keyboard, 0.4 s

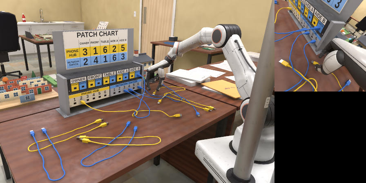R 118 466 1299, -5 98 -19, -96 0 26, 18, tips 21 39 176, 22 94 178, 9 62 105, -14 57 94, -30 56 84. Base. Camera 508, 1 36 93, 100 -2 0

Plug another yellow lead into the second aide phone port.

> a2 f9 s3 q1 x1 little 0 0 -1
